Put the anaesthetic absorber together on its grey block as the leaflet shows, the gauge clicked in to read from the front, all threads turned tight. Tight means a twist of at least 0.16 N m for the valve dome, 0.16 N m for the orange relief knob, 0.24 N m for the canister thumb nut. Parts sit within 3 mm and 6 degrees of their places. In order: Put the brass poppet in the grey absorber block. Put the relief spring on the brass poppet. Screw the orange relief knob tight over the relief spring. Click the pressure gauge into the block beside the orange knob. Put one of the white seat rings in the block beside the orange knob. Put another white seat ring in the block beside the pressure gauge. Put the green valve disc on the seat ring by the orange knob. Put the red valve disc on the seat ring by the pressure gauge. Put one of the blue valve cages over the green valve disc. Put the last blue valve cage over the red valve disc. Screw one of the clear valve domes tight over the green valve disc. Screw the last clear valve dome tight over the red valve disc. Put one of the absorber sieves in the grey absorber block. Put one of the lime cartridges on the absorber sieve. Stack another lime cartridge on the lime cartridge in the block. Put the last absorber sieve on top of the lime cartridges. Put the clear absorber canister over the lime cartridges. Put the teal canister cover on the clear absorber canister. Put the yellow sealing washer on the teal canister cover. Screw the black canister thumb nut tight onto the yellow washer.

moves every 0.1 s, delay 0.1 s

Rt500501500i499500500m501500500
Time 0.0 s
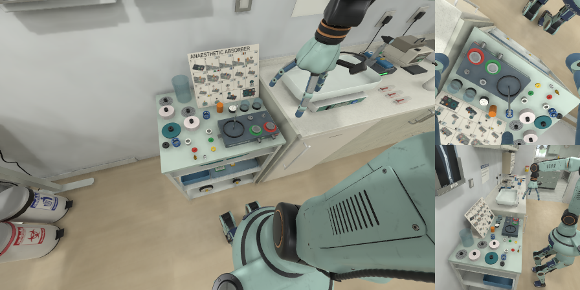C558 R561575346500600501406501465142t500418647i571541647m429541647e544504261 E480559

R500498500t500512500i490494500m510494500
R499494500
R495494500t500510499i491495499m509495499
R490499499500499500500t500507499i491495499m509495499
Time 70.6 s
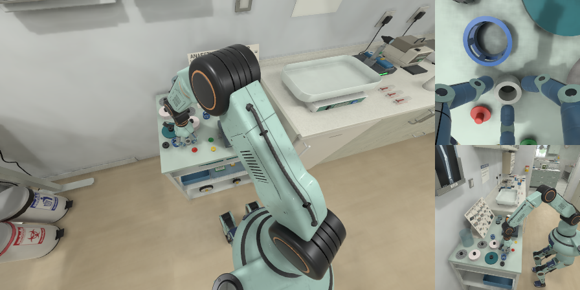C558 R460664360500600500564500576036t500474646i522513646m478513646e503542313 E480559

Rt500503501i498498501m503499501
Ri497498501m504497500
Rt500506500i495498500m505497500
Rt500506500i495498500m505497500
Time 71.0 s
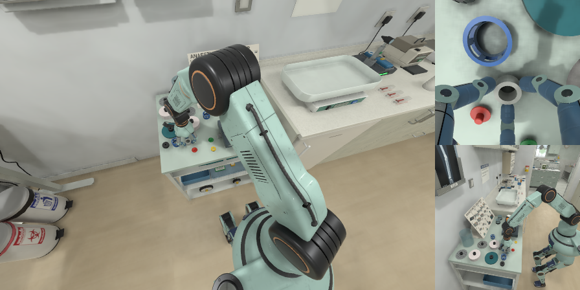C558 R460664360500600500564500576031t500477647i521512647m480511647e503542313 E480559

Rt500502499i498499499m502499499
Rt500506497i492495496m508495496
Rt500511495i486492493m514492493
Rt500514494i483490491m517490491
hold
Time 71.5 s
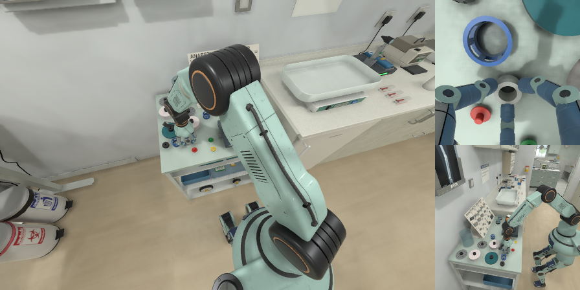C558 R460664360500600500564500576027t500478647i519511646m482511646e503542313 E480559

hold
R503488500
R509477499500499500500
R527476496500497500500
R545481494500495500500
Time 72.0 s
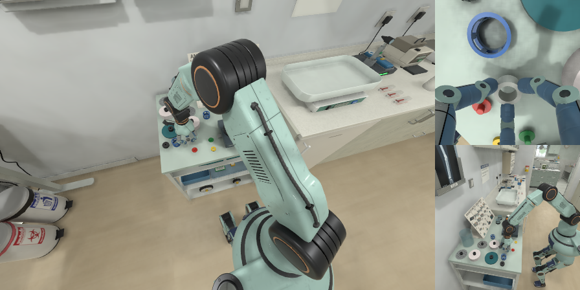C558 R463658359500600500563500577027t500478647i519511646m482511646e508536310 E480559

R554483493500493500500
R556485492500493500500
R556486493499493499500
R557486495499493499500
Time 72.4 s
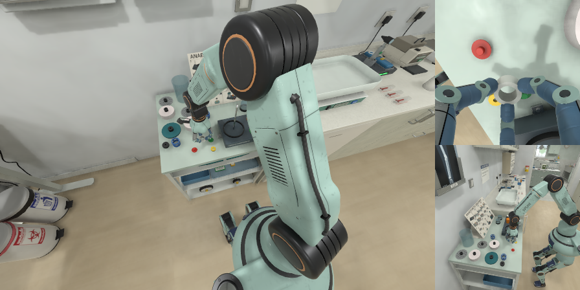C558 R487650356499600501555500583027t500478647i519511646m482511646e522524305 E480559

R557487497500493499500
R558488498500493499500
R558490501499492499500
R557491505499492499500
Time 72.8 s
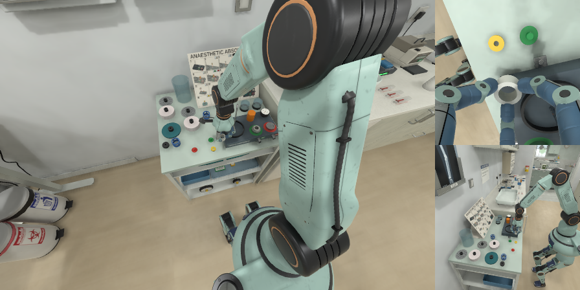C558 R512645355499600501546500589027t500478647i519511646m482511646e534517300 E480559

R557493509500493499500
R557495512500493499500
R556497517499492499500
R554500523499492499500
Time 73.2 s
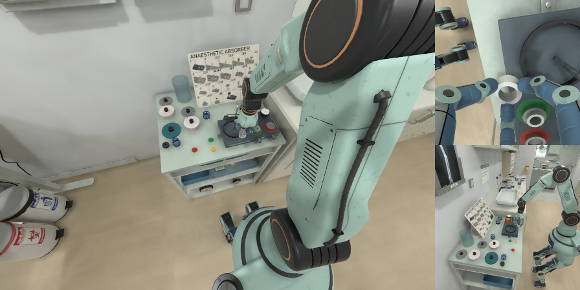C558 R537642359500600500535500594027t500478647i519511646m482511646e543517301 E480559

R552502528500493499500
R551504531500493499500
R549506532500493499500
R547507530501494499500
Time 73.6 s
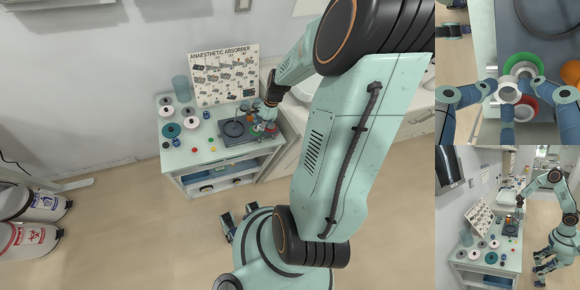C558 R561643371500600499524501597027t500478647i519511646m482511646e551523310 E480559

R533512521501495499500
R518517512
R507512506
R502504502
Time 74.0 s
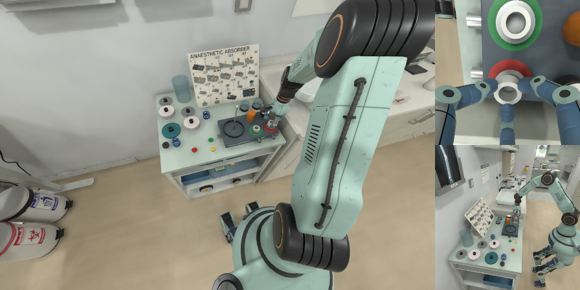C558 R573648379500600499519500598027t500478647i519511646m482511646e556529317 E480559

hold
hold
R500504501
R501508501
